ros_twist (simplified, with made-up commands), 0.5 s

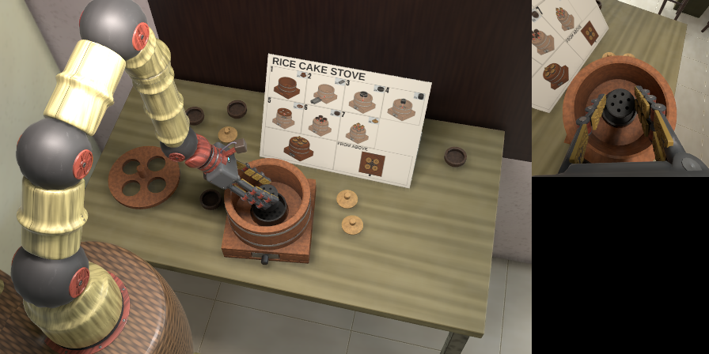R 530 -89 943, 33 -52 -79, -76 -65 11, 54. Base. Camera -135 -641 2368, 41 34 -85, 53 -84 -8

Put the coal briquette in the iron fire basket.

twist: {linear: {x: 0.000, y: -0.003, z: -0.012}, angular: {x: 0.00, y: 0.00, z: 0.00}}
gripper: {position: 0.050}
cmd_vel: {linear: {x: 0.000, y: 0.000}, angular: {z: 0.000}}
